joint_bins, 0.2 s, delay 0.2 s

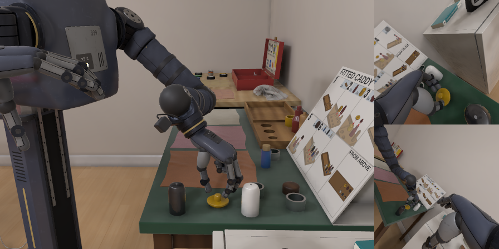R joints 87 114 -86 123 151 -50 -69, 359 -342 1032, 29 41 -87, 50 71 50, 96, tips 15 -12 123, 21 106 124, 4 106 125, -13 107 122, -28 104 102. L joints 46 12 -72 106 12 -98 75, 477 -30 790, 0 0 -100, -100 -4 0, 27, tips 15 -26 125, 24 -68 125, 6 -68 126, -10 -40 66, -21 -39 60. Torso joints 638. Base. Camera 715 -664 1150, -42 86 -29, 90 43 -3

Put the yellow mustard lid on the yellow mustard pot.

128 128 128 128 128 128 128 255 128 128 128 128 128 128 128 128 128 128 128 128 128 128 128 127 128 127 126 127 130 128 72 128 128 128 128 128 128 128 128 128 128 128 128 128 128 128 128 128 128 128
